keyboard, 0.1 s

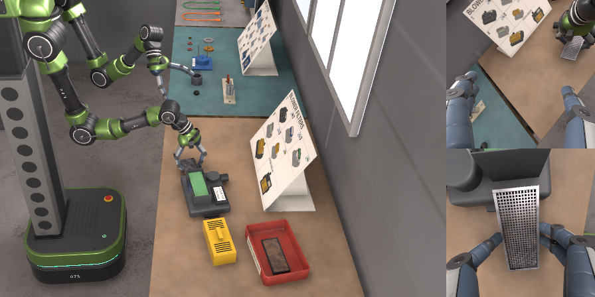R -71 1197 1408, 5 96 -28, -97 -2 -24, 53, tips 0 -36 145, 12 35 146, -12 34 147. L -134 998 1678, 73 62 -29, -64 47 -61, 126, tips 0 75 145, 12 -74 147, -12 -74 147. Base. Camera 2077, 3 62 79, 100 -5 0

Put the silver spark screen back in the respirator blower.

R> r7 w1 x15
